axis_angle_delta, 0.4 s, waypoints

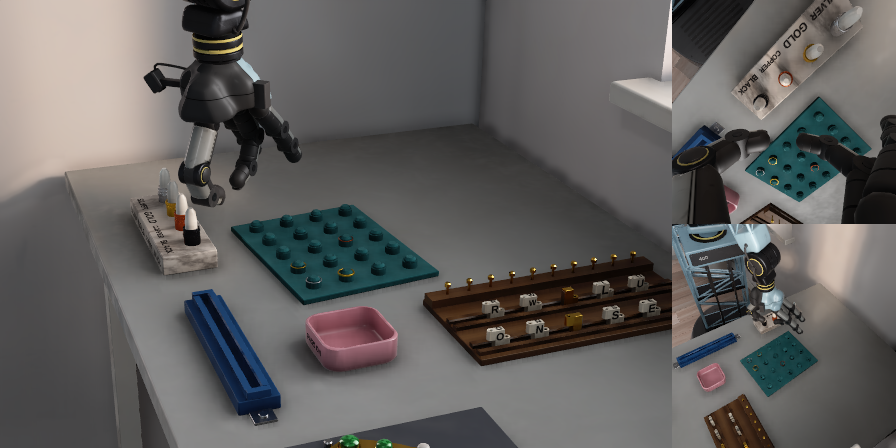R 519 94 869, 3 3 -100, 61 79 4, 31, tips 0 -29 159, 30 122 159, 0 25 160, -30 123 158. Base. Camera 376 -1213 1390, 19 90 -40, 98 -21 0

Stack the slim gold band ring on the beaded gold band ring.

position: 11.6 -9.8 -4.3; rotation: -0.05 -0.01 1.00 5.4; gripper: 3.6; thumb: 0.0 -0.1 -0.1; index: 0.0 0.2 -0.1; middle: 0.0 0.3 0.0; ring: 0.0 0.1 -0.1
base: 0.0 0.0 0.0
